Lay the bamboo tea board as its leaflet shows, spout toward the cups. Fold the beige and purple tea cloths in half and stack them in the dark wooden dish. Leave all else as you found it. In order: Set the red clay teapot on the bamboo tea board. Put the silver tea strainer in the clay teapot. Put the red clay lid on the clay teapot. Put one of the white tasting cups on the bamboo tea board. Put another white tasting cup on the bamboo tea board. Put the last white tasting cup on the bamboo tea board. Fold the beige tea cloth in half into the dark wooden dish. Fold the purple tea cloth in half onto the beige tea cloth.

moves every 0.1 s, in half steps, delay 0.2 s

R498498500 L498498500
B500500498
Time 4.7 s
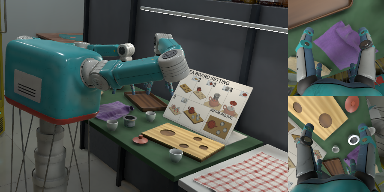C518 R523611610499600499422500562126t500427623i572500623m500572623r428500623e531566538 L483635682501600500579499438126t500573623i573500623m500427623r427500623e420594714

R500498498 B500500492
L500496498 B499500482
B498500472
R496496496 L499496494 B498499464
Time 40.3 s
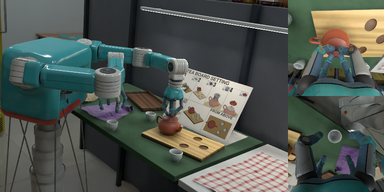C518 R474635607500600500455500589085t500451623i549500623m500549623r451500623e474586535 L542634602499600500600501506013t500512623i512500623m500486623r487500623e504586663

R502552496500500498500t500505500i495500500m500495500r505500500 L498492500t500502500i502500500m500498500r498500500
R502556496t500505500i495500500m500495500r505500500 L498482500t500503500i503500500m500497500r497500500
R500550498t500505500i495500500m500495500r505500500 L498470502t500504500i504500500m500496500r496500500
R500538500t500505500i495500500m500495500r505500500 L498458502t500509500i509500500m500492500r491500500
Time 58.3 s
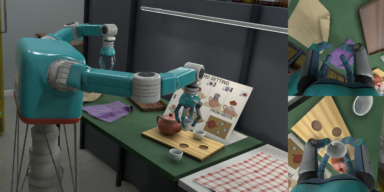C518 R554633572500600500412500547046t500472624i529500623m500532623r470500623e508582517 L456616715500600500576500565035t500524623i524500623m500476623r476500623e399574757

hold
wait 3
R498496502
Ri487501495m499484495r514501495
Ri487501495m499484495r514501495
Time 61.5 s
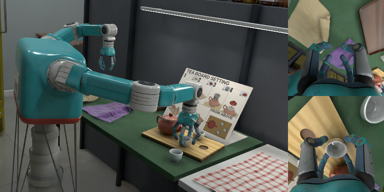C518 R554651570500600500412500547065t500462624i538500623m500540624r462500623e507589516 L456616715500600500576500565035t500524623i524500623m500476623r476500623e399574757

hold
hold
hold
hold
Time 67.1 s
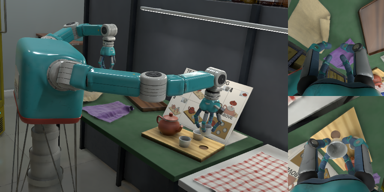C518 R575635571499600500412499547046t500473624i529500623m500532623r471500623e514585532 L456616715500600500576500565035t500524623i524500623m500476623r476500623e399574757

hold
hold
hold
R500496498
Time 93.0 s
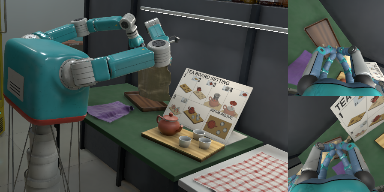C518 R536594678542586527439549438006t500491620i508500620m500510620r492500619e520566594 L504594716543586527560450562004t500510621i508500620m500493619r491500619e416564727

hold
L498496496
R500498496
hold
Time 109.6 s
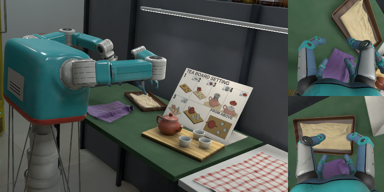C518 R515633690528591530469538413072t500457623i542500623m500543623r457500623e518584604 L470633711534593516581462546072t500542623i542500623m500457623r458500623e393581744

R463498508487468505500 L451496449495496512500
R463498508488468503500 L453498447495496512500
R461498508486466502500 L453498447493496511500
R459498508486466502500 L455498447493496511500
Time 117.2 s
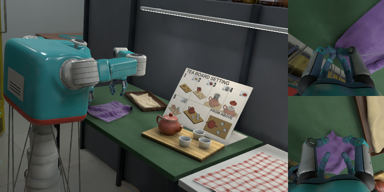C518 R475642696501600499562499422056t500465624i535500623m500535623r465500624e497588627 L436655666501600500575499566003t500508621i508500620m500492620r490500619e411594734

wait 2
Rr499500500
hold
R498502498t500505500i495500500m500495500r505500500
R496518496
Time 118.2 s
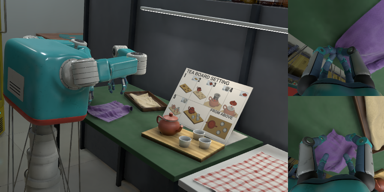C518 R474643695500600500562500421063t500462624i538500623m500538623r462500623e497587627 L436655666501600500575499566003t500508621i508500620m500492620r490500619e411594734

R492552495500498500500t500507498i491500498m500491498r509500498
R496536498t500499500i501500500m500501500r499500500
R498522500i501500500
Rt500497501i503500501m500503501
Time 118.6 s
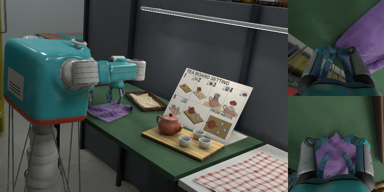C518 R472656694500600498564499423053t500467623i534500623m500533623r467500623e496594627 L436655666501600500575499566003t500508621i508500620m500492620r490500619e411594734

hold
Rm500502501
Ri503500501r497500501
R500502498t500506500i496500501m500496501r504500501
R500504498t500512500i489500501m500489501r511500501
Rt500512500i488500500m500488500r512500500
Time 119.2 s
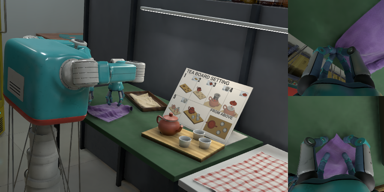C518 R472659694500600499564499423054t500466623i533500623m500533623r467500623e496596627 L436655666502600500575499566003t500508621i508500620m500492620r490500619e411594734

R500508500t500512500i487500500m500496500r508500500
Rt500510499i489500499m500497498r503500498 L500498500
Rt500507497i489500496m500484495r515500495
Rt500510494i482500491m500474491r525500491
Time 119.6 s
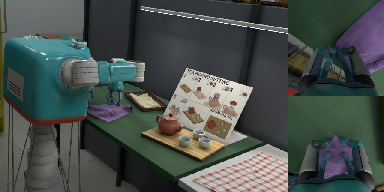C518 R472659693500600498564499423037t500481623i521500624m500531624r471500624e496596627 L436655666502600500575499566003t500508621i508500620m500492620r490500619e411594734

R498508500t500512493i480500488m500472488r528500488
Ri486500491m500482491r522500490
Ri489500494m500488495r515500493
Rt500507497
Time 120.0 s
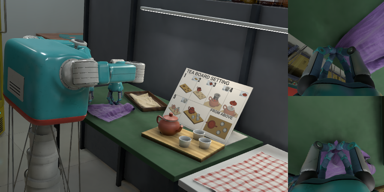C518 R471660694499600498564499423008t500490619i509500618m500511618r487500619e496596627 L436655666502600500575499566003t500508621i508500620m500492620r490500620e411594734

hold
Rt500508496i488500493m500488494r513500493
Ri487500493r514500493
R502504498m500487494
Rr514500492
Rt500509495m500487493
Rr514500492
hold
Ri486500492
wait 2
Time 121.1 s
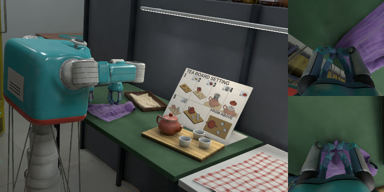C518 R471660694499600499564499423008t500490620i508500619m500511619r488500620e496596627 L436655667502600500575499567003t500508621i508500620m500492620r490500620e411594734

hold
R502502500
R502492500
R502480498
R500472498m500486493
R500474500t500510495
R500484500
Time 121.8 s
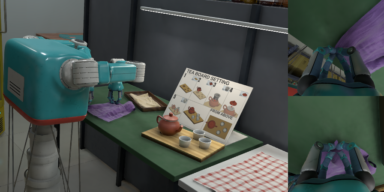C518 R472658694500600498564499423008t500490620i509500619m500511619r491500618e496595627 L436655666502600500575499566003t500508621i508500620m500492620r490500619e411594734

Rm500486492r512500493
Ri485500491
Rt500511494m500485492
R498496500 L498496500
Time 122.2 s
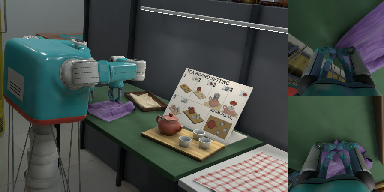C518 R472655694500600498564499423007t500490620i509500620m500511620r492500619e497594627 L436655666501600500575499566003t500508621i508500620m500492620r490500619e411594734

R500488498500502500500 L498490500500502500500
R500480496502504500500i484500490m500485491r513500492 L498480500502504500500
R500470496504504498500 L498470502504504498500
R503460494504506498500 L496460504504506498500
R503446492504510498500 L493448505504510498500
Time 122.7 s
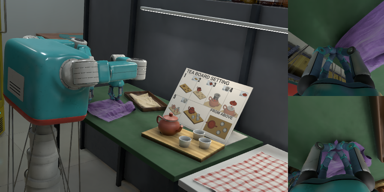C518 R472653693500600499562500422007t500490621i509500620m500511620r492500619e497593626 L436652667502600501576498565003t500508621i508500620m500492620r490500619e411593734

R507432491506512499500 L495434508506512499500
R509420489508516499500 L497422512510516499500
R513412487512520497500 L498416516512520499500
R516408484513524495500 L498412520514524498500
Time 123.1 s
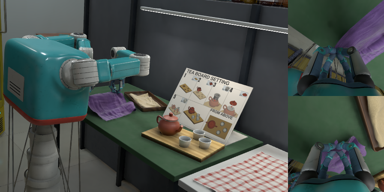C518 R473640692501600504556503417007t500490621i509500620m500511620r492500619e501586624 L435640668503600505581495559003t500508621i508500620m500492620r490500619e411585734

R518408482515526496500 L499408524514526498500
R520410484516528498500 L503410528516528498500
R524416484517530496500 L509416531517530496500
R526424485517530496500 L515426534519532496500e470438499
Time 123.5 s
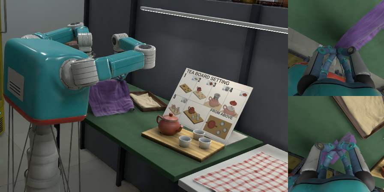C518 R477621689505599514541510409007t500490621i509500620m500511620r492500619e506576618 L435621674507599514590488542003t500508621i508500620m500492620r490500619e409571734

R528432485517530496500 L518434538519532496500e462434498
R532440487519532496500 L524440541519532496500e460440498
R533448489519532496500 L530448543519532496500m500517489e462452498
R535458492517532496500 L535456546519532496500e472472501
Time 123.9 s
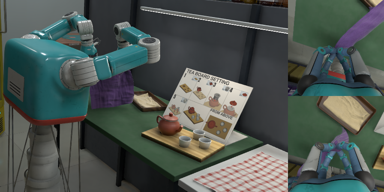C518 R484606686513596524520521404007t500490621i509500620m500511620r492500619e510567611 L439606682515596525596480518003t500508621i508500620m500492620r490500619e402557734

R537466494517532494500e512492479 L543464549519532496500e481492504
R540474498519532494500e512496479 L549472549519532496500t500488493
R542482500519532496500 L553478552519534496500
R544484501519532496500 L557482552519534496500
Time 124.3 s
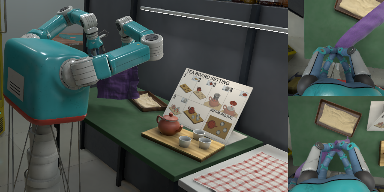C518 R492598685523592533498534406007t500490621i509500620m500511620r492500619e513563606 L448597692524591533597477492003t500508621i507500620m500492620r490500620e396551734

R542490502517530494500 L561486553519532496500
R544496505517530494500 L565490553519532496500r515500491
R543498509517530496500 L567494553517532496500
R543502509517530496500 L567496553517530496500
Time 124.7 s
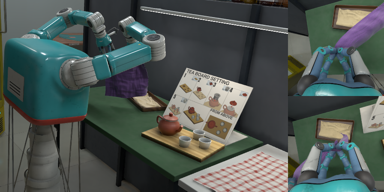C518 R502595686535586538478547414007t500490621i509500620m500511620r492500619e515562602 L461594704535585538591478466003t500508621i507500620m500492620r490500620e394553736

R543504511517530496500 L569498552519530496500
R543506511517530496500 L571500548519530496500
R541506512517528496500 L571502548517530496500i485500490
R539508514517528496500 L571502548515530496500
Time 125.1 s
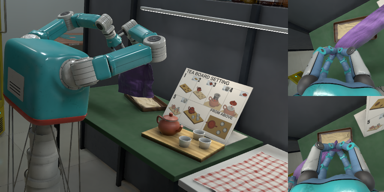C518 R512596688546580539461558428007t500490621i509500620m500511620r492500619e516563601 L477594716546579540580481444003t500508621i507500620m500491621r490500620e395558738

R537508516517528496500 L574502546515528494500
R537508516517528496500 L574502546517528494500
R537508516517528496500 L574504544517528496500
R535508516515526496500 L570502542517528496500
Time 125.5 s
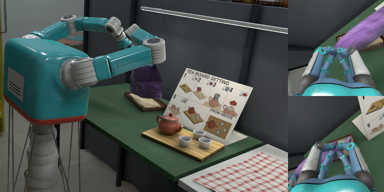C518 R521598691557573537450567445007t500490621i509500620m500511620r492500619e515566603 L493594726557573538566487426003t500508621i507500620m500491621r490500620e398562738

R533506516513524495500 L566502537515526496500
R527506515513522495500 L559500532512522497500
R523504512510518497500 L552500526510518497500
R517502510508514499500 L540498520510516497500
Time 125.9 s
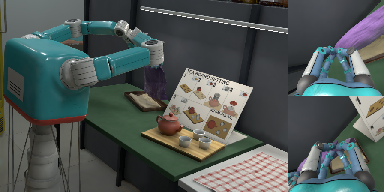C518 R529600695566568533443573463007t500490621i509500620m500511620r492500619e514569607 L509596735566568534550494414003t500508621i507500620m500492621r490500620e404567736

R511500507506512499500 L529498515508512497500
R508500505504508498500 L519498510504508498500
R506500503504504498500 L513498505502506498500
R502498500502502498500
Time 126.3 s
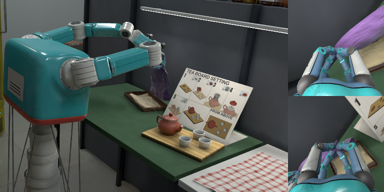C518 R533601697570565530441576473007t500490621i509500620m500511620r492500619e512570610 L518596739570565531541500409003t500508621i507500620m500491621r490500620e409569734

hold
hold
hold
hold
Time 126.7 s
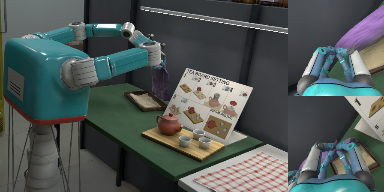C518 R534602698571564530441577475007t500490621i509500620m500511620r492500619e511571611 L519596740571564530539500408003t500508621i507500620m500491621r490500620e410570733

hold
hold
hold
hold
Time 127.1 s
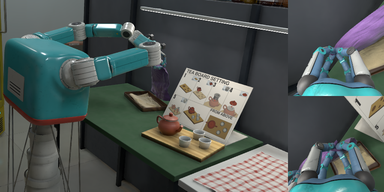C518 R534602698571564530441577475007t500490621i509500620m500511620r492500619e511571611 L519596740571564530539500408003t500508621i507500620m500491621r490500620e410570733

hold
R496500502 L492502501
R492506503 L488506503
R488514503500500502500 L486514501500500502500
R486520499 L486520497
R480524496500500504500 L478524496498500504500
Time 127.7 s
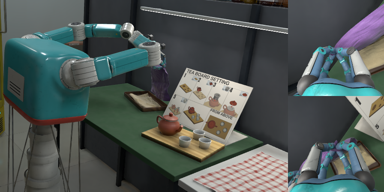C518 R533602698571564530441577475007t500490621i509500620m500511620r492500619e511571612 L518597741571564530539500408003t500508621i507500620m500491621r490500620e409571734

R472528497497500506500 L468528495497500508500
R468534495495500510500 L465534492497500510500
R467538488495500512500 L465538488495500512500
R461540484494500515500 L460540484493500513500
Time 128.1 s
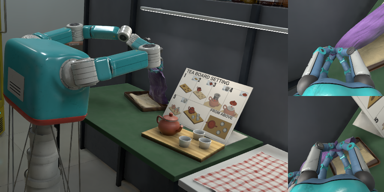C518 R529608698569567529439575474007t500490621i509500620m500511620r492500619e511574612 L513603740569567529539500408003t500508621i507500620m500491621r490500620e406572736

R454542481492500517500 L454542479492500517500
R452540481492500519500 L452540479492500519500
R454540479492500519500 L454538479492500521500
R456536479492500519500 L456536481492500519500
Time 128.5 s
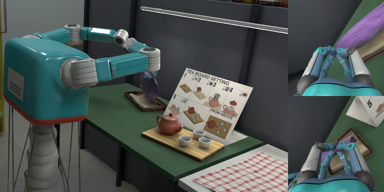C518 R521618695561575526431566471007t500490621i509500620m500511620r492500619e511578613 L505612737561575526539500408003t500508621i507500620m500491621r490500620e402574739

R460532482492500517500 L460532482492500517500
R465526486494500515500 L465526484492500515500
R473522489495500513500 L473522487495500513500
R481516490495500510500 L479516490497500510500
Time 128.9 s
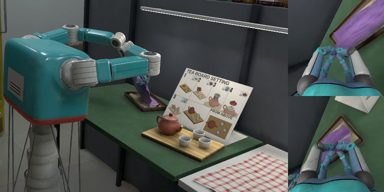C518 R511626691550584521423554467007t500490621i509500620m500511620r492500619e512583613 L495621733550584521539500408003t500508621i507500620m500492621r490500620e399575741

R485508492497500506500 L485510492497500506500
R490502495
L496498498500500502500
hold
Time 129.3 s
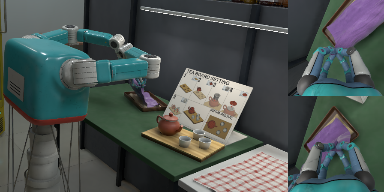C518 R506631689543588518419547466007t500490621i509500620m500511620r492500619e512585613 L490625731544588518539500408003t500508621i507500620m500492621r490500620e398576741

hold
L500496500
hold
R500500500 L500500498
R500504500500500502500 L500506498
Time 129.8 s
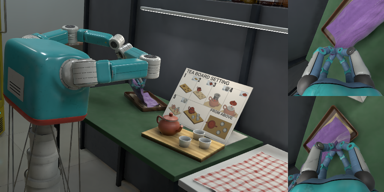C518 R506631689543588518419547466007t500490621i509500620m500511620r492500619e512585613 L490626731543589518539500408003t500508621i507500620m500492620r490500620e398576741

R502510498 L504514500
R508514499500500498500 L512520503500500498500
R518518502500500496500 L520526504500500496500
R524522505503500494500 L525530507503500494500
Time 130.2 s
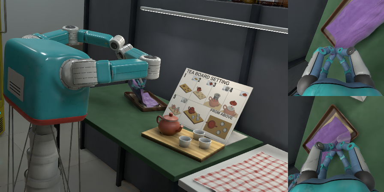C518 R506632689542589518418546466007t500490621i509500620m500511620r492500619e512586612 L491627731543588518539500408003t500508621i507500620m500492620r490500620e399577741

R528528505503500492500 L531536507505500492500
R532532505503500490500 L537542508503500490500
R535534508505500490500 L539544510503500490500
R539534510505500490500 L541544512505500488500
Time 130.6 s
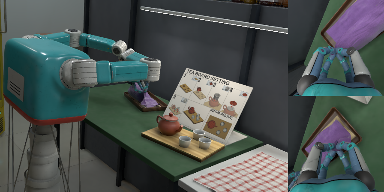C518 R510637690545587519420549466007t500490621i509500620m500511620r492500619e513589612 L495633732545587519539500408003t500508621i507500620m500492620r490500620e402582740

R539532510505500488500 L541540510505500488500
R533528508505500490500 L535536510505500490500
R525522507505500492500 L527528509503500492500
R519520506503500494500 L521522506503500494500
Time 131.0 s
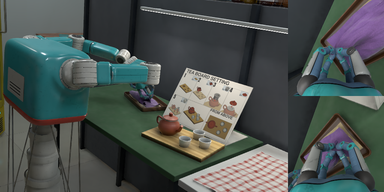C518 R520646692552582522424557468007t500490621i509500620m500511620r492500619e513593611 L506645735553582522539500408003t500508621i507500620m500492620r490500620e408590737

R516516504 L516516504502500496500
R512510501500500498500 L512512501502500496500
R508506501 L506506501
R502500500500500498500
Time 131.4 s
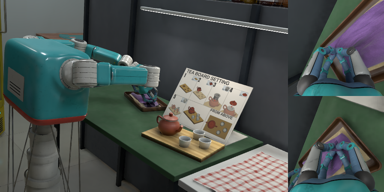C518 R525651693555580524426560469007t500490621i509500620m500511620r492500619e512596611 L511650736556580523539500408003t500508621i507500620m500492620r490500620e411594734

hold
R498496498
hold
hold
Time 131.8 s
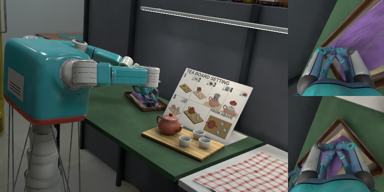C518 R526652694556579524427561469007t500490621i509500620m500511620r492500619e512597611 L512652737557579524539500408003t500508621i507500620m500492620r490500620e412595733

R496492498 L496492500
R494486497 L494486497
R490478497500500502500 L492476495500500502500
R488472495 L488472495
R483466492500500504500 L483464492498500504500
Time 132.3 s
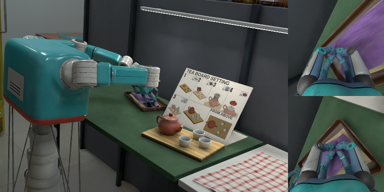C518 R525650693556579524427561469007t500490621i509500620m500511620r492500619e512596611 L511650736557579524539500408003t500508621i507500620m500492620r490500620e411594734

R475462489499500506500 L477458490495498506500
R469458487497500506500 L471454487497500508500
R465458484495500508500 L465454484497500508500e485464512
R461462484495500510500 L461454484495500510500e483464512
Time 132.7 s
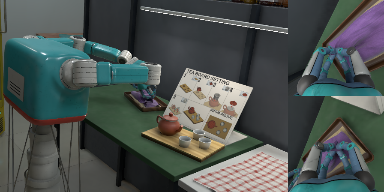C518 R521644692553581523425558469007t500490621i509500620m500511620r492500619e513593610 L508643735554581523540500408003t500508621i507500620m500492620r490500620e409590735

R460468482495500512500 L460460482495500512500e483470510
R458478481497500514500 L460470482495500513500e483474508
R458488481495500513500 L460480482495500513500
R461498484495500512500 L464488482495500513500
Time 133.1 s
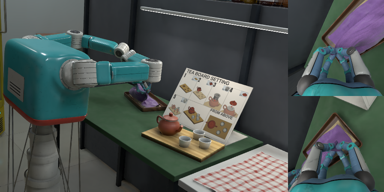C518 R513637688547586520421551467007t500490621i509500620m500511620r492500619e514589610 L499634731547586520539500408003t500508621i507500620m500492620r490500620e405583738

R465502486495500512500 L469494485495500512500
R473506487495500510500 L477498490495500510500
R481506492497500508500 L483500492497500508500
R485508494497500506500 L487502495497500506500
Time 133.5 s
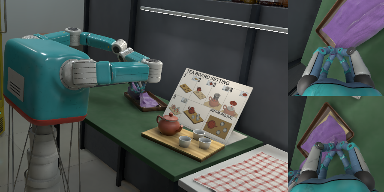C518 R505637685539590517417543465007t500490621i509500620m500511620r492500619e514589610 L492633728539590517539500408003t500508621i507500620m500492620r490500620e403579740

R488506495m500485491 L490504495
R492504497500500502500
hold
hold
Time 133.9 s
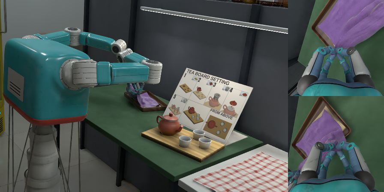C518 R502639684536592515415539464007t500490621i509500620m500511620r492500619e514590610 L490634727536592515539500408003t500508621i507500620m500492620r490500620e402579740

hold
R504502500 L502502500
R508506501500500498500 L506508501
R512512503500500496500 L510514503502500498500
R515514506503500494500 L513516505502500496500
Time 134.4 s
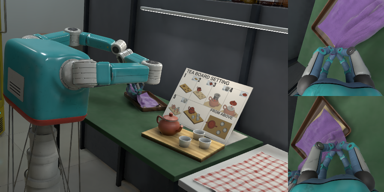C518 R503640684536592516415539464007t500490621i509500620m500511620r492500619e514591610 L490635727536592515539500408003t500508621i507500620m500492620r490500620e402580740

R521516508503500494500 L521520508503500494500
R529516511503500492500 L527524511503500492500
R535518514503500490500 L533528514505500490500
R537520516505500488500 L535530516505502488500
